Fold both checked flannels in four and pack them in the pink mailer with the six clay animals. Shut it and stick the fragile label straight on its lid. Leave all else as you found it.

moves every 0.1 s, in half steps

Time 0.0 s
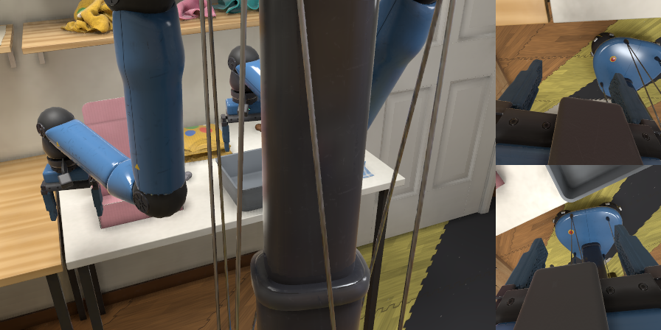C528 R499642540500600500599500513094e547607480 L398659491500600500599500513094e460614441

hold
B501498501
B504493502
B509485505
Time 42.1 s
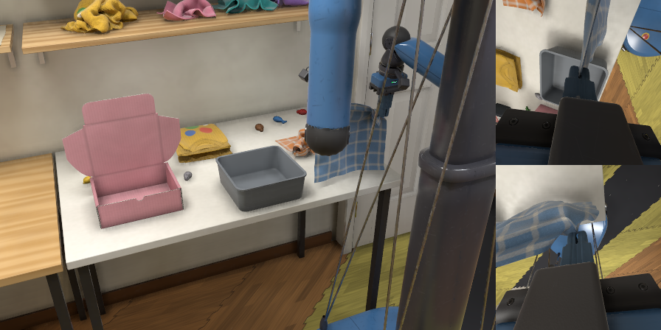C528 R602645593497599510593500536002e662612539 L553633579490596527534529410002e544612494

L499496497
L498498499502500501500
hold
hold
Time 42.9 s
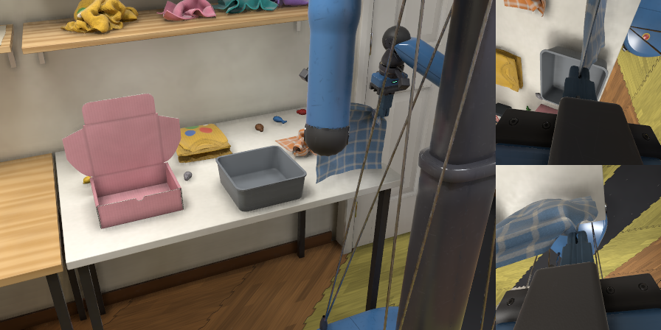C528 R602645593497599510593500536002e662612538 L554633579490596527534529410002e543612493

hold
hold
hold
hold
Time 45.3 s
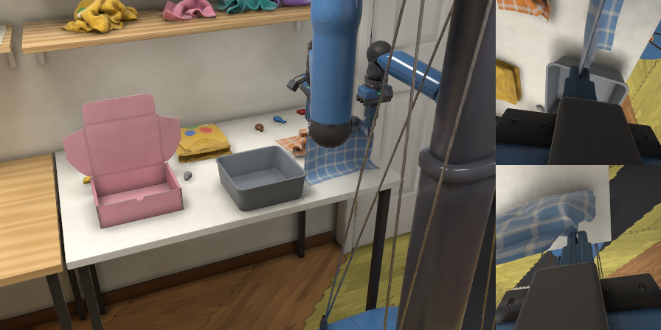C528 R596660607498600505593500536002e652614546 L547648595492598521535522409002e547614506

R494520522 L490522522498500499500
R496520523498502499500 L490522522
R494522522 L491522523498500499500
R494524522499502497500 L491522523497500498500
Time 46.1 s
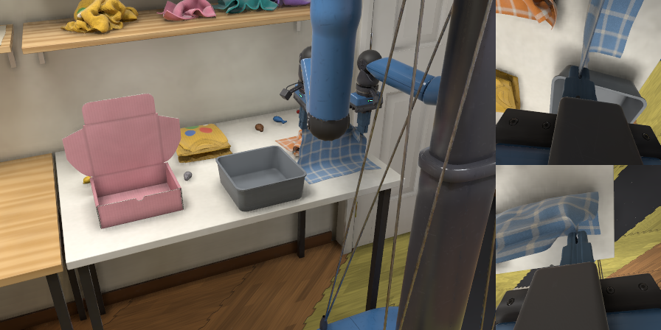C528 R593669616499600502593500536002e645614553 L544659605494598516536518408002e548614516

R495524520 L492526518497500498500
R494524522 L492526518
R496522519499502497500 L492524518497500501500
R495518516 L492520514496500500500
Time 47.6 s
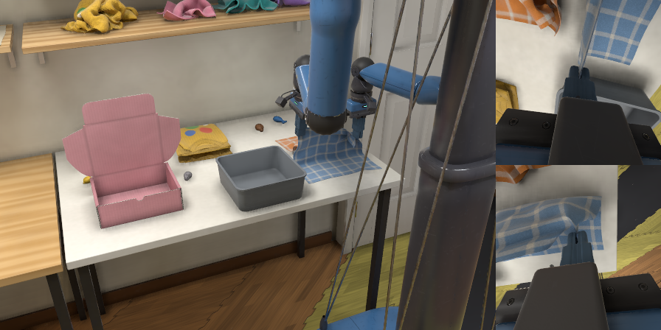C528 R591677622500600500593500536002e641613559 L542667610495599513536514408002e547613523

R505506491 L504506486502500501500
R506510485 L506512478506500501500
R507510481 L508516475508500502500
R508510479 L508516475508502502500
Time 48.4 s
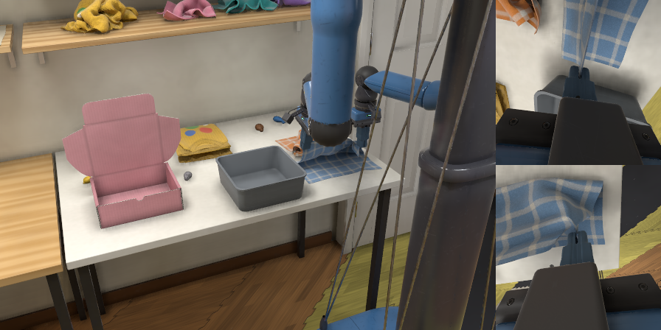C528 R594682614500600499593500536002e645614554 L545675600492597522535524409002e547614508

R507516483 L509524477506500501500
R507516483 L509524477506500501500
R507518483 L505526480507500504500
R507518488 L504526481507500504500
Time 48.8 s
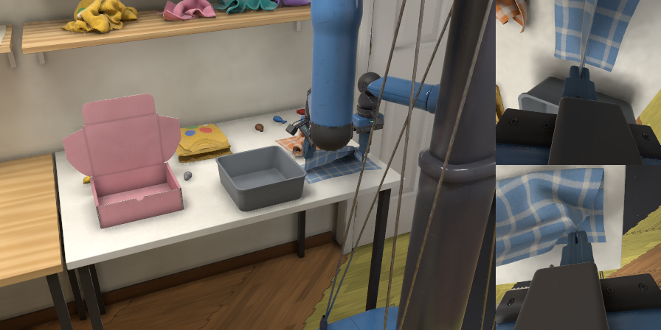C528 R595686611500600499593500536002e647614552 L547681596489596527534529411002e547614501

R506518490 L506526482506500501500
R507518488 L505528484506500501500
R505520487 L504528486505500503500
R504520489 L505528484503500502500
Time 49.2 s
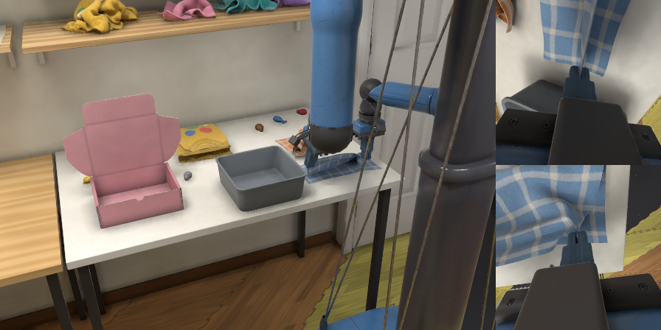C528 R596690608500600499593500536002e648614550 L548687592488594531534533412002e546613497

R506520490 L504528486503500502500
R506520490 L504528489504500500500
R504518493 L504524489504500500500
R502512497 L502520492503500502500
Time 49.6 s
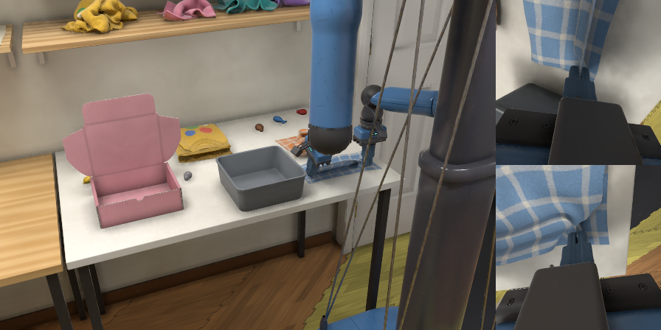C528 R597694606500600499593500536002e649614549 L549693590487593534533536413002e545613495

R502510497 L500516496
hold
hold
L499500497
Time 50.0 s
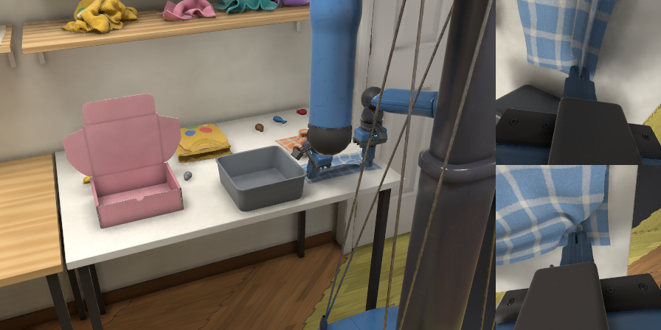C528 R598695606500600499593500536002e649614549 L549694590487593534533537413002e545613495

hold
hold
R502500497 L501500498502500501500
R505502491 L501502498
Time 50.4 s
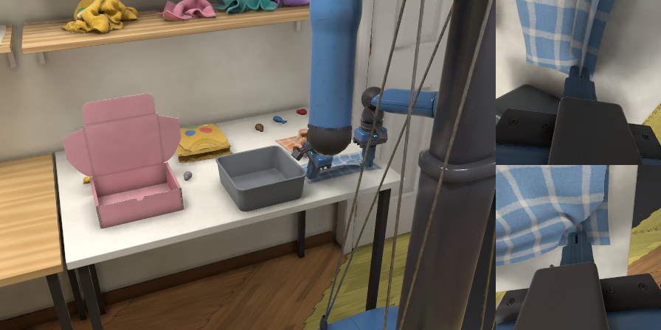C528 R598696605500600499593500536002e649614549 L549694589487593535533537413002e545612495

R506502490502500501500 L502502497
R506502490
R506502490 L500500496
R505502491 L500502496
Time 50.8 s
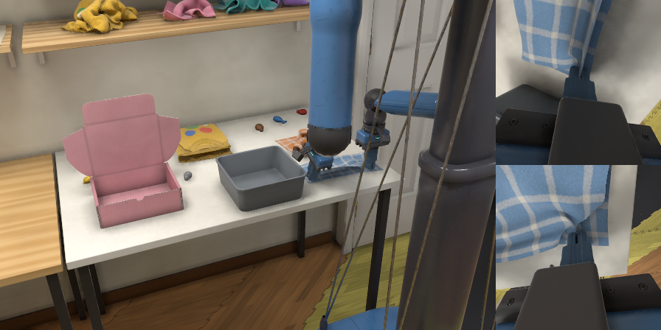C528 R599696603500600500593500536002e651614547 L549695588487593535533537413002e545612494

L501502498502500501500
hold
hold
hold
R502500501500500500510 L498498499500498500510
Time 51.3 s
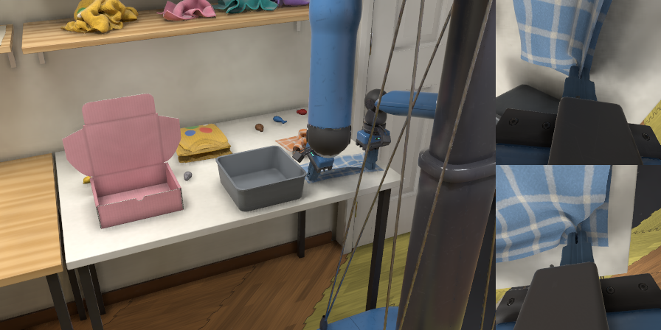C528 R599696603500600500593500536002e651614547 L549695588486593535533538414002e545612494

R502498501500500500511
hold
R501498498501500498520 L500498500500500500514
L501494498
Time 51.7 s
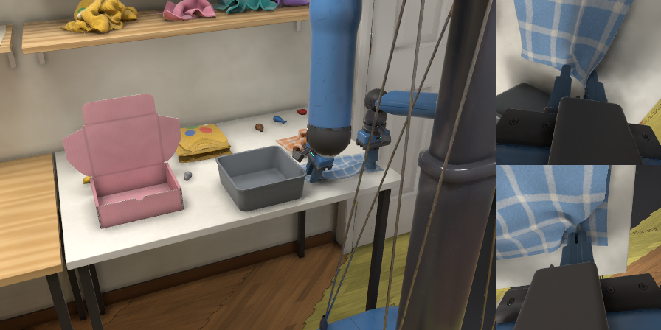C528 R599696603500600500593500536002e651614547 L549695588486593535534538414022e545612494

R500496500500500500529 L503494495498500499508
R500494500 L503492490
R500490500500500500535 L504488489498500499506
R500478500 L508476486497500498500
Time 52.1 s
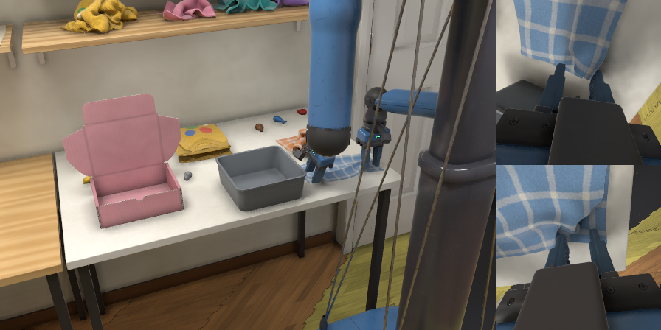C528 R599694603500600500593500536036e652614546 L550692586487593534534536413036e544612492

R501462498500500500509 L512462484493500496504
R500450500 L511454485489500496500
R499444502 L509450493489500496500
R498444503 L508448502487500495500
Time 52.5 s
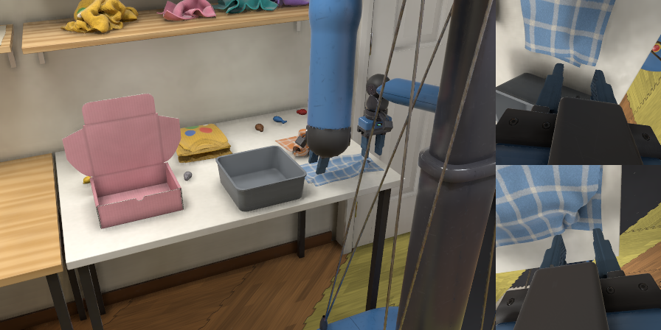C528 R599683603500600501593500536040e653614545 L552682584490596527535528411040e544612490

R497444505 L507446509484500495500
R498446508 L504448514484500495500
R497450510 L501454514485500494500
R498458508 L500462516489500496500
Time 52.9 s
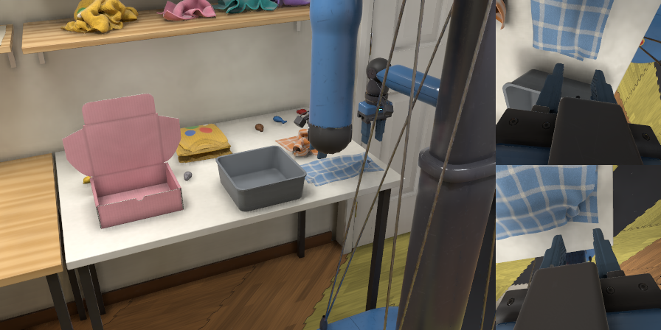C528 R599671605500600501593500536040e653614545 L553671586494599516536517408040e546613497

R497468505 L501472514492500498500
R498484503 L500484507
L499494502498500499500
R501500498 L500500500
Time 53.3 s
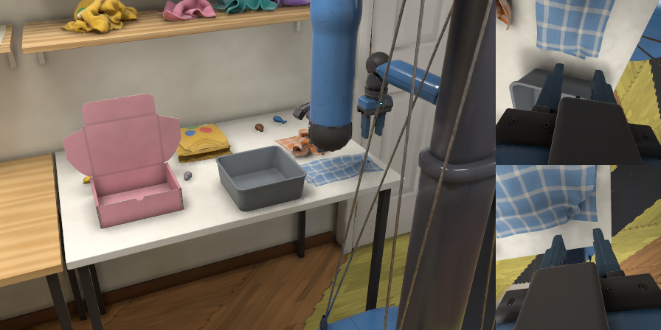C528 R598668605500600500593500536040e652614546 L553668588495599513536514408040e546613501

hold
hold
hold
R498508499 L501500498500492500500
R497518501498500499497 L500502496498482499497
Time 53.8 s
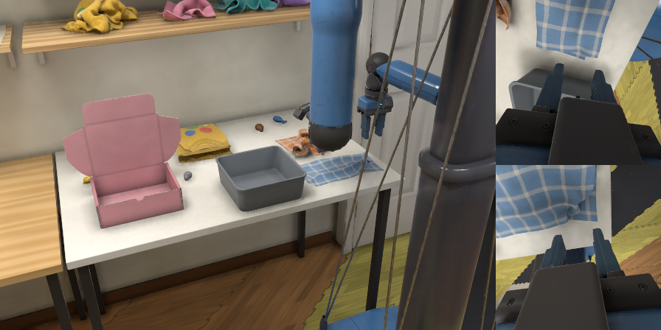C528 R598669605500600500593500536040e652614546 L553668588495599513538514409040e546613501

R497528501 L501504494499472497500
R498534499 L502506492499466497500
R497534498 L502508492498464496500
R497532498502500501496 L502510492498462496500
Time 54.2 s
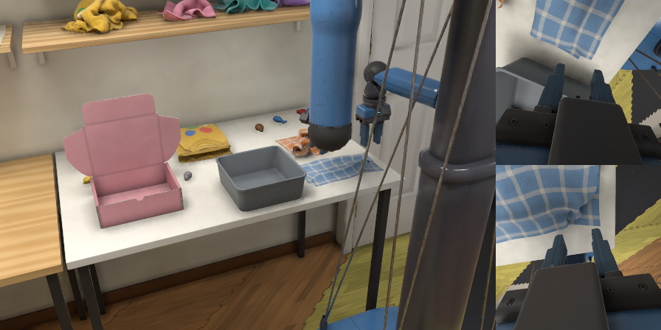C528 R598676605501600500593499536037e651614546 L553669586494599510560512421037e546613501

R498532499 L503510495499462497500
R498530499 L503510495499464497496
R498526499 L501512494498464496500
R498524499499500502497 L501514494498462496500
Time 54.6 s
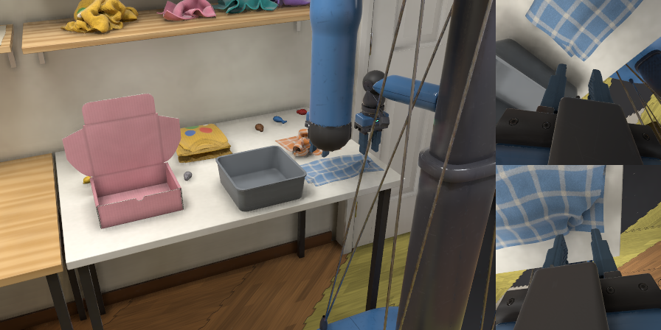C528 R597683605500600500593500536035e651614547 L554672585494600508580509441033e546613501

R498522499 L500514496499462497500
R499518502 L502514497499464497500
R500516500 L503516495498464496500
R500516500 L503518495498464496496
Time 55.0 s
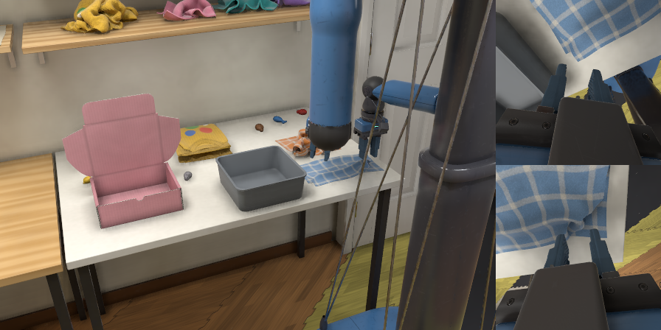C528 R597687605500600500593500536032e651614547 L554675584495600505594506466033e546614502

R500516500 L500518496499464497500
R500514500 L499518497499464497495
R500514500 L501518498498462496500
R500514500 L501520498499462495497
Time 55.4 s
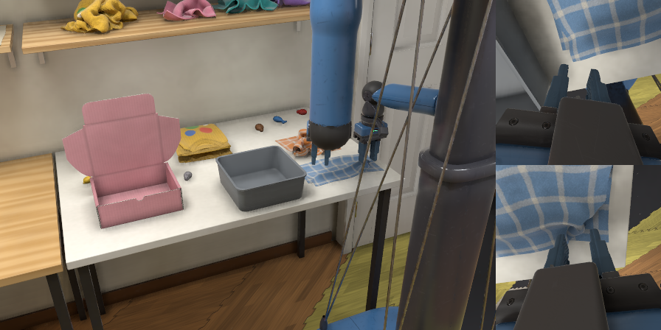C528 R597691605500600500593500536032e650614548 L555680583496600502600504494028e547614503

R500514500 L502520497499464497500
R500514500 L502520497499464497500
R500512500 L501520498499464497500
R501510498 L498522499499466497500
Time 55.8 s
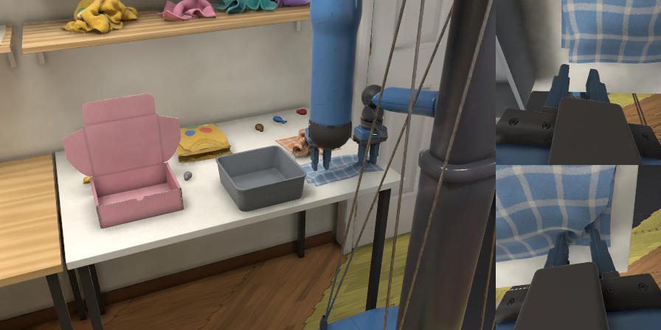C528 R597694605500600500593500536032e650614548 L555684583498600501597501522026e547614504

R500510500 L498522499499474497500
R500508500 L500522500499484497497
R500506500 L500526500500492500497
R500506500 L500528500500498500497
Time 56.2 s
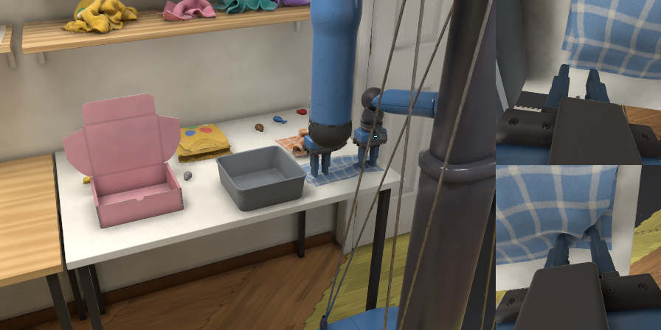C528 R597696605500600500593500536032e649614549 L555690583500600500593500536026e547614505

R500504500 L502528501500500500497
R500502500 L500526500
L501520498
L501516498
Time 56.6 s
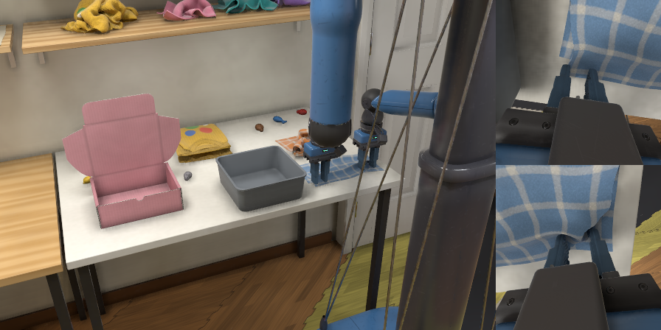C528 R597696605500600500593500536032e649614549 L555696583500600500593500536023e547614507

L500508500
hold
hold
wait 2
L500502500
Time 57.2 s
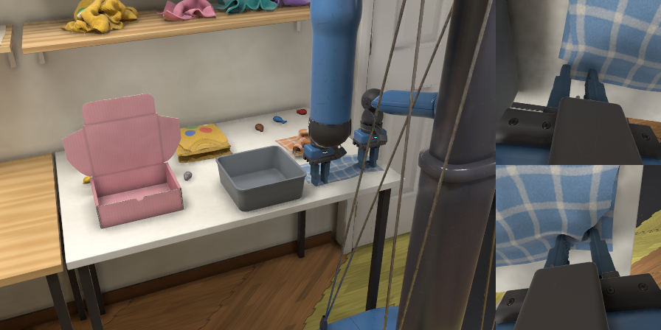C528 R597696605500600500593500536032e649614549 L555697583500600500593500536023e547614507

hold
L500502500
L500500500500500500495
L500500500
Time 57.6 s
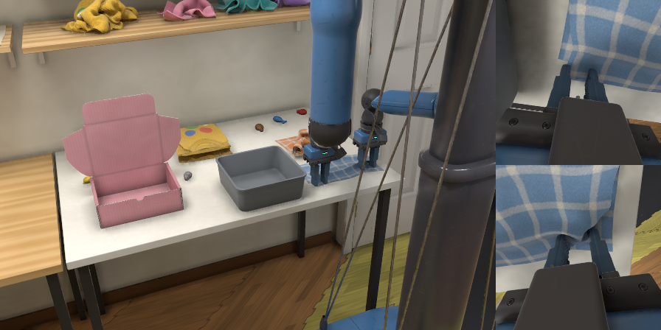C528 R597696605500600500593500536032e649614549 L555697583500600500593500536023e547614507

L500502500
hold
hold
L500502500
L500502500500500500494
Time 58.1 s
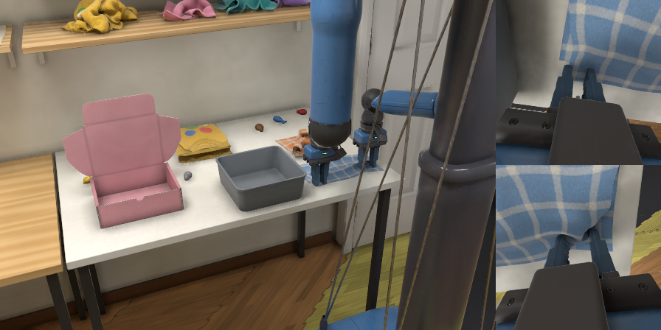C528 R597696605500600500593500536032e649614549 L555697583500600500593500536013e547614507

hold
hold
hold
L501504498500500500496
hold
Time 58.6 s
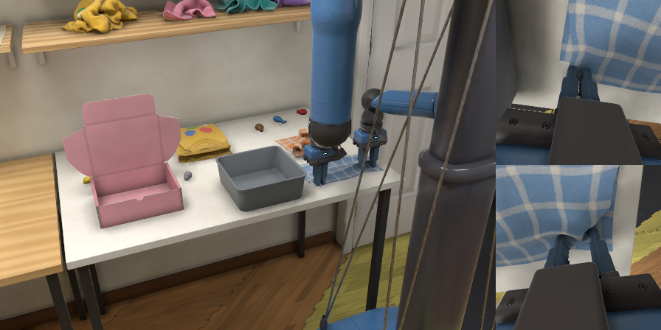C528 R597696605500600500593500536032e649614549 L555698583500600500593500536007e547614507

L498502499498500499497
hold
hold
R500500500
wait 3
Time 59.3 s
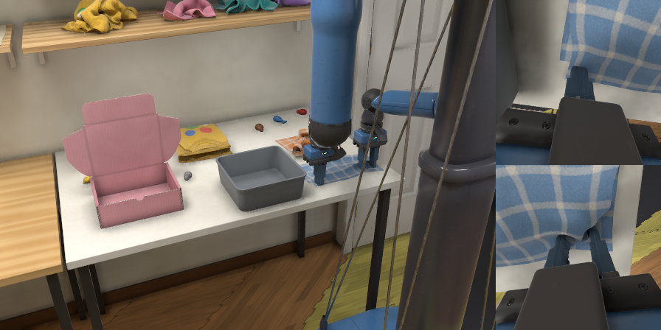C528 R597696605500600500593500536032e649614549 L555698583500600500593500536000e547614507

hold
L501504498
hold
hold
L500502500
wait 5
L501504498
hold
L501502498
hold
hold
hold
L500504500
hold
hold
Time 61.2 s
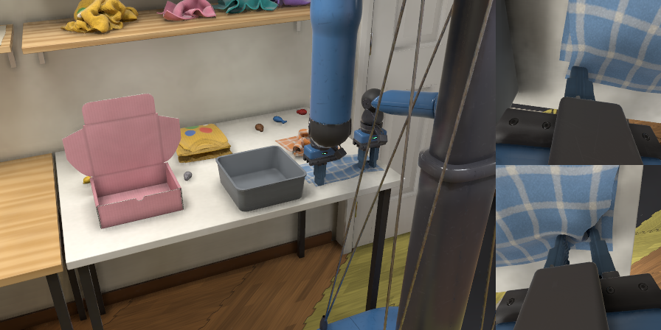C528 R597696605500600500593500536032e649614549 L555698583500600500593500536000e547614507

L500502500
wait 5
L501504498
hold
hold
L500502500
hold
hold
L501504498
hold
hold
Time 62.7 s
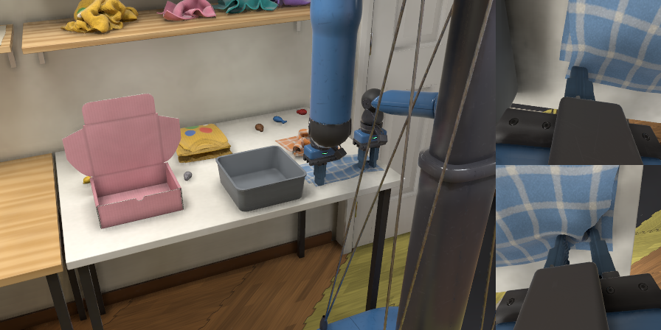C528 R597696605500600500593500536032e649614549 L555697583500600500593500536000e547614507

L500502500
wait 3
L501504498
hold
hold
L500502500
hold
hold
L501504498
hold
hold
R500500500498500499494
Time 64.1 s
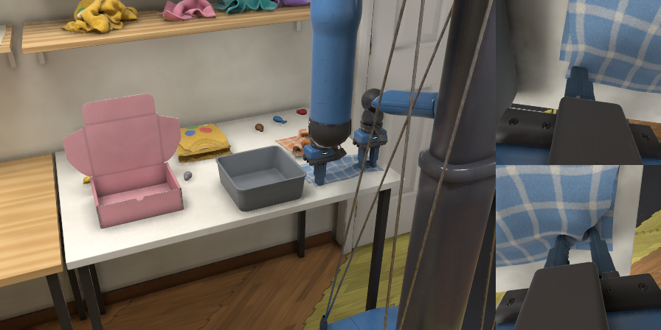C528 R597696605500600500593500536032e649614549 L555698583500600500593500536000e547614507

R500498500499502497482
R502498501
hold
hold
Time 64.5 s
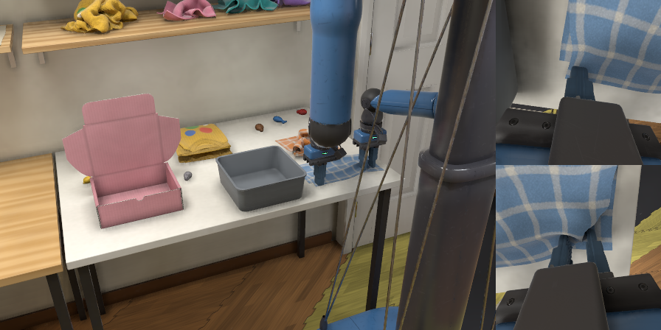C528 R597696605501600500594499535016e649614549 L555698583500600500593500536000e547614507

R500498500500500500492
hold
R500500500500500500497
hold
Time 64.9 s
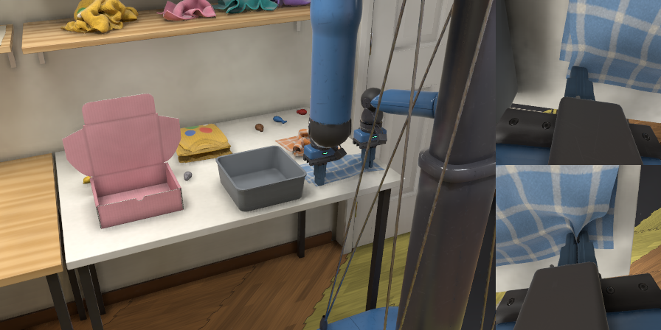C528 R597696605500600500594500535005e649614549 L555698583500600500593500536000e547614507

R503504499500500500503
hold
hold
L498504499500500500500
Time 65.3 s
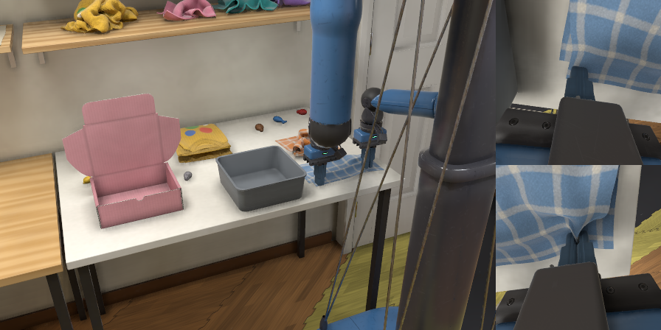C528 R597696605500600500594500535006e649614549 L555698583500600500593500536000e547614507

hold
R500500500 L500500500
hold
hold
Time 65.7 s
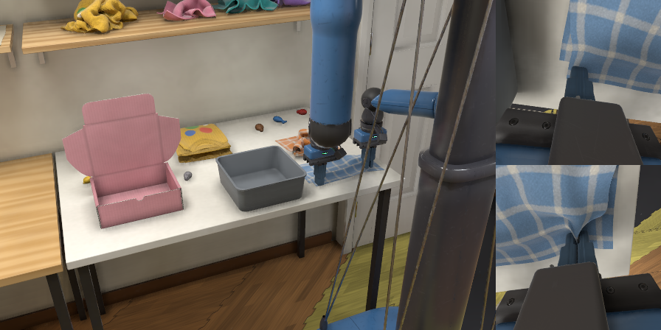C528 R597696605500600500594500535006e649614549 L555697583500600500593500536000e547614507

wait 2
R500500500500500500495 L500500500
R500496500 L498492503
R501490503 L496484507
R500484504 L494476510
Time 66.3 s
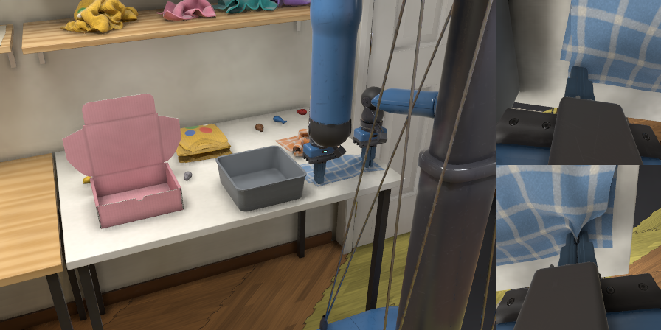C528 R597695605500600500594500535005e649614549 L554696584500600500593500536000e547614507

R500480504502498501500 L492472514
R501478505 L492470518
R500478507 L491470520
R498478508 L491472523
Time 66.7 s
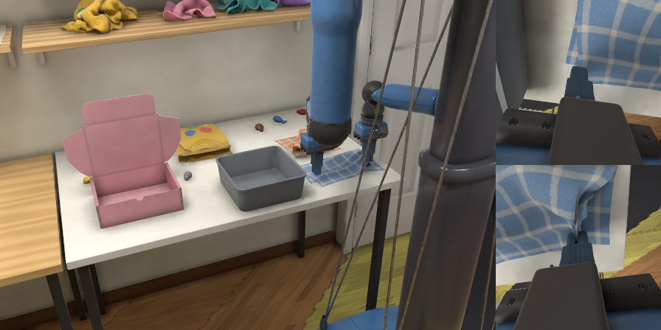C528 R597690606500600501593500536002e650614548 L552689587500600500593500536000e547614509

R498480508 L491476523
R497482510 L490480524
R498484508 L490482524
R498486508 L492486518
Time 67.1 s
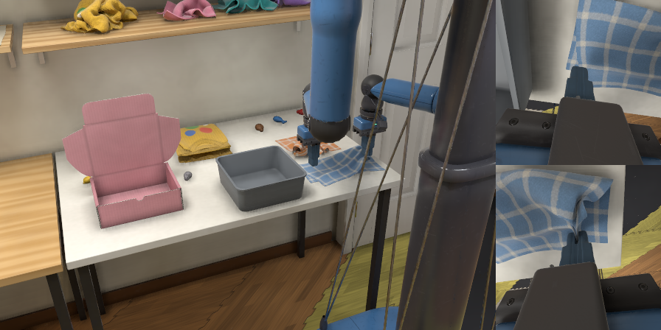C528 R597686608500600500593500536002e649614549 L550685592500600500593500536000e548614513

R499490506 L495490516
R501494503 L498494508
hold
hold
hold
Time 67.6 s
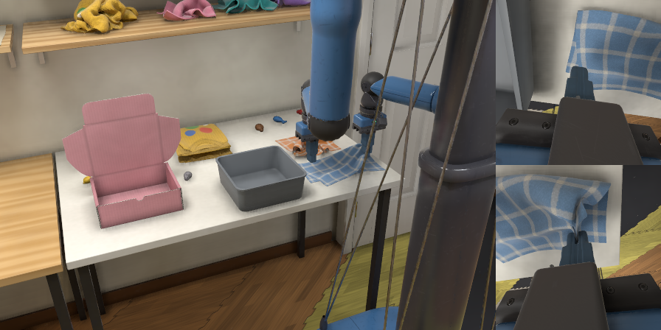C528 R597684609500600501593500536002e649614549 L550683595500600500593500536000e548614515

L509506493500500500509
L518512485500500500523
L528516477
L534518474500500500535
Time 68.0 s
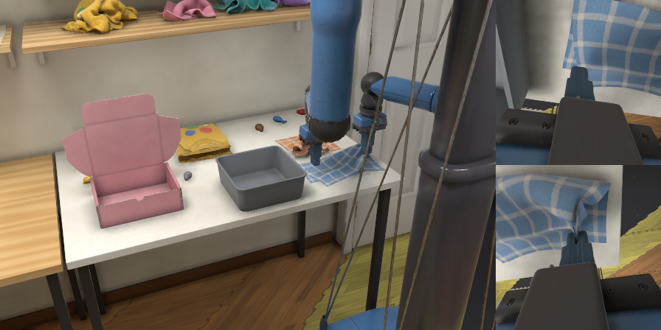C528 R597685609500600501593500536002e649614549 L553685592500600500593500536000e548614513

L533520475
L529518475500500500528
L523514481
L517510487
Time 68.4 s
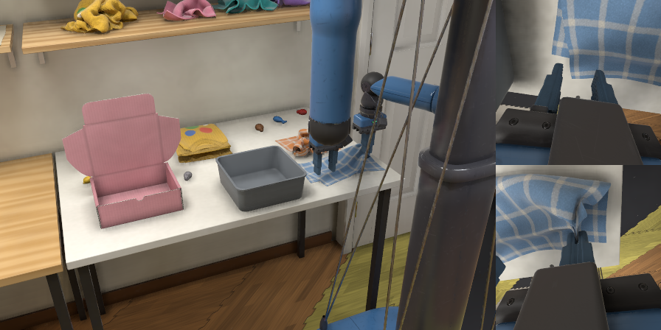C528 R597684609500600501593500536002e649614549 L560689586499600500593501536042e547614509

L509506493
L504502498
hold
hold
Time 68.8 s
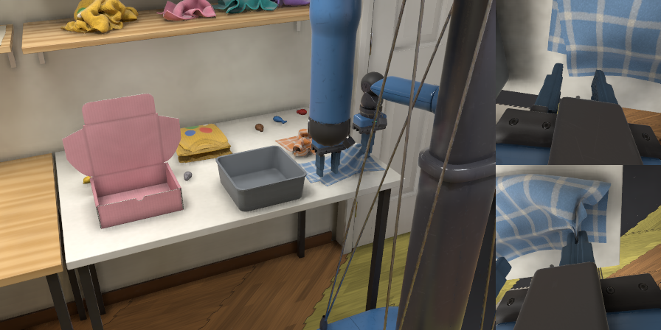C528 R597684609500600501593500536002e649614549 L561690586500600500593500536042e547614509

L510506499501490498500
L520514498501478498500
L523520497500472500500
L517520498500472500500
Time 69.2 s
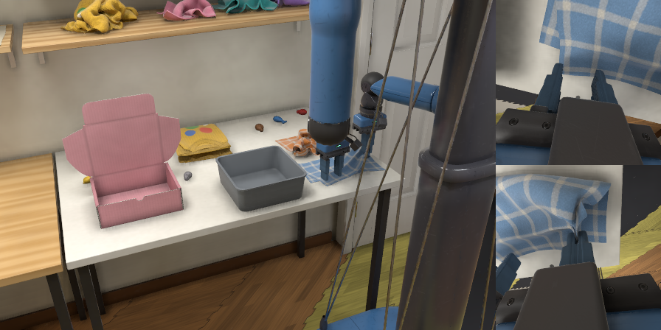C528 R597684609500600501593500536002e649614549 L565694585500600500586500551042e547614510

L510518499500482500500
L502516501
L499512502
L500508500
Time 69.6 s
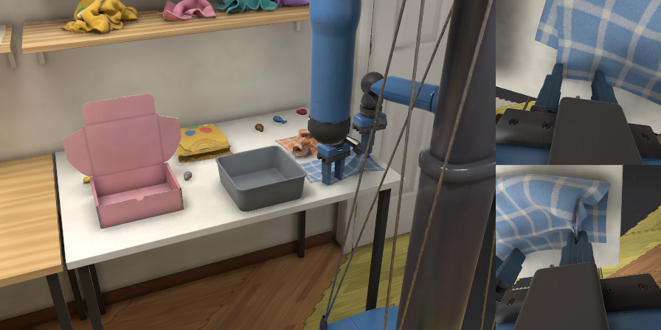C528 R597684609500600501593500536002e649614549 L565697585500600500583500556042e548614511

hold
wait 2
L500500500
L500502500
L500504500
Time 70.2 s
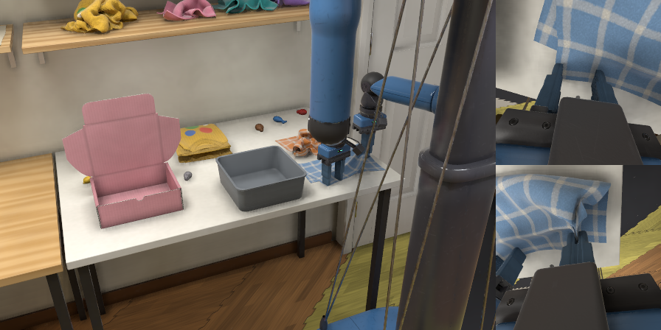C528 R597684609500600501593500536002e649614549 L565697585500600500583500555042e548614511

hold
L500504500500500500496
hold
hold
hold
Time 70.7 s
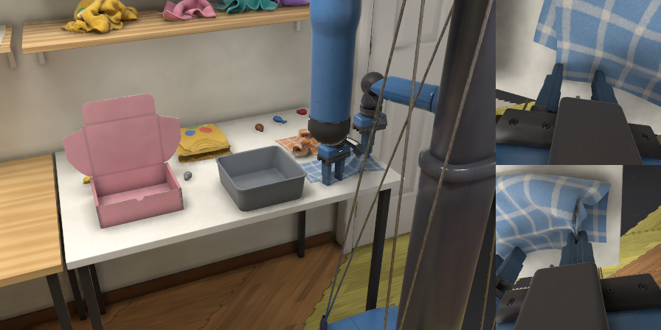C528 R597684609500600501593500536002e649614549 L566698585500600501583499555038e548614511

L499504497
L499506497
L499506497500500500496
hold
